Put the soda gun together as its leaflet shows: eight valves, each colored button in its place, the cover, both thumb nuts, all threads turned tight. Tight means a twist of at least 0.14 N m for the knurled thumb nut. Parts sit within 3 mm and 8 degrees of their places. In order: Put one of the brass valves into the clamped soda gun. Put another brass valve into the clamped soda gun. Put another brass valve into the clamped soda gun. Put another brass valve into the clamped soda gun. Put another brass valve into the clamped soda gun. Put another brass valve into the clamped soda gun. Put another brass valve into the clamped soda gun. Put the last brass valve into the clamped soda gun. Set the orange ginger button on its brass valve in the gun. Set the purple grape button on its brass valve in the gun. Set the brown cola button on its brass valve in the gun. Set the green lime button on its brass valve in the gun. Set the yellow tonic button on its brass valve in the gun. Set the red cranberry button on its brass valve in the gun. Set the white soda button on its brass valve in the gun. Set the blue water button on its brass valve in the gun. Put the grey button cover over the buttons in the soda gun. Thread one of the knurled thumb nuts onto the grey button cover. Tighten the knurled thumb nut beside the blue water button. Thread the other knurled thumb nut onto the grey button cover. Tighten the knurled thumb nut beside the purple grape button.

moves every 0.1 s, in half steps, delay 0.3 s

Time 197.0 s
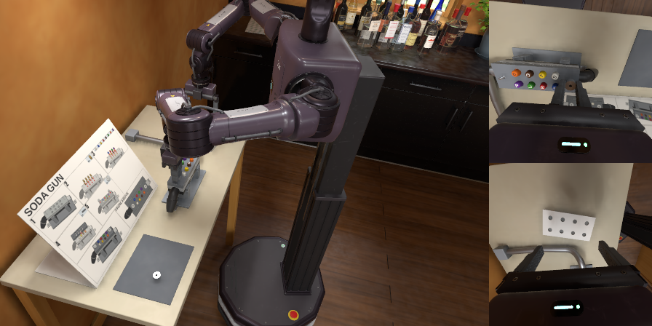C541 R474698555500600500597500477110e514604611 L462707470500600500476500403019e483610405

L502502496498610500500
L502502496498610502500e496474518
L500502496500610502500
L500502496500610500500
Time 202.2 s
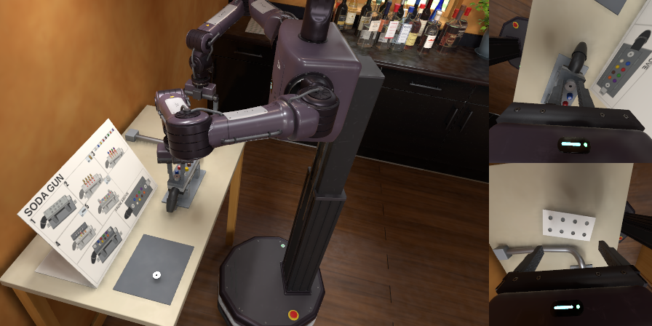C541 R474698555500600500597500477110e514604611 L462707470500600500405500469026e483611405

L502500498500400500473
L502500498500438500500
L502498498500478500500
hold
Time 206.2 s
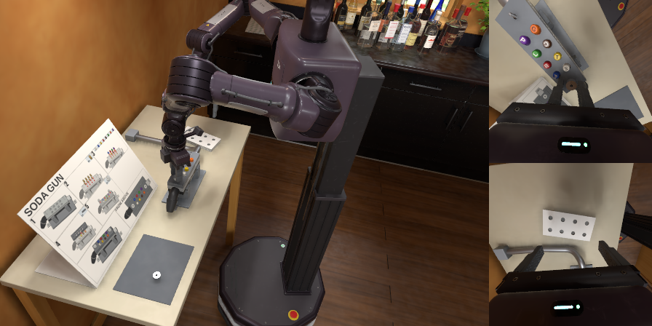C541 R474698555500600500597500477110e514604611 L462707471500600500556500417026e483588418

L504500498500394500500
L502498498500392500500
L502498498500392500500
L504500498500390500500
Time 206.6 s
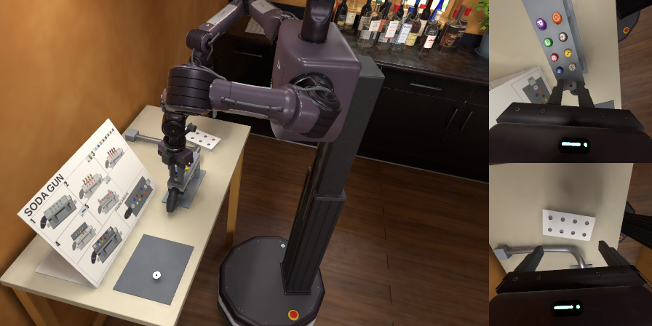C541 R474698555500600500597500477110e514604611 L462707470500600500587500450026e482591415

L504500498500390500500e499528490
L502500498500392500500
L502498500500392500500
L502498498500392500500
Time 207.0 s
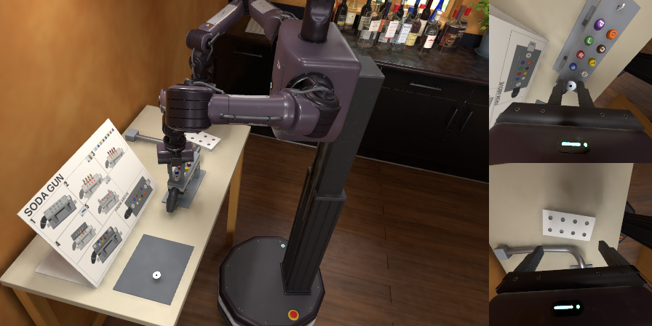C541 R474698555500600500597500477110e514604611 L462707470500600500591500541026e482600409

L504500498500392500500
L504500498500392500500e501524494
L502498498500390500500
L502498498498392500500
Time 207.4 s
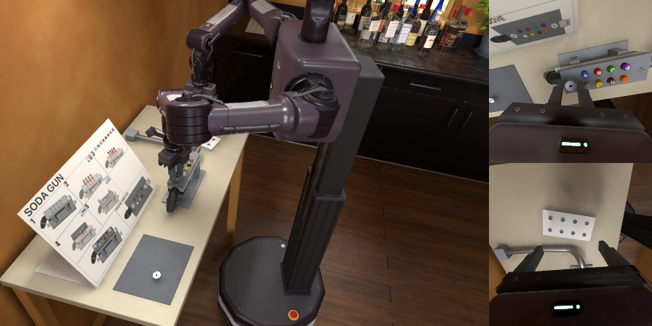C541 R474698555500600500597500477110e514604611 L462707470500600500540500591026e482605407

L504500498498392500500e500520500
Re496500498 L502500500500390502500e498500504
L502498500500392502500
L502498498500392500500e498498504
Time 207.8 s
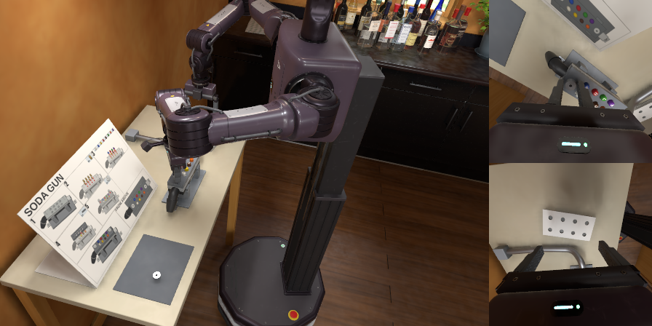C541 R474698555500600500597500477110e514604611 L462707470500600500459500591026e483610405

L504500496500392500500e500500500
L502498498500392500500e500498500
L504500500500390500500e498500504
L502498500500392500500e498504504
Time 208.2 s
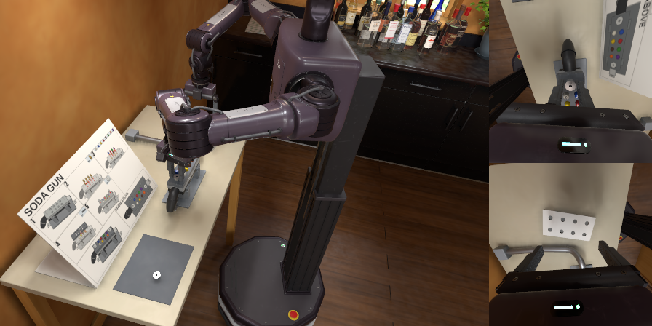C541 R474698555500600500597500477110e514604611 L462707470500600500402500521026e483611405

Re494496497 L502500498500392500500e500500502
L502500496500392500500
L502498498500390500500e500500500
L504498498500398500473e498496504
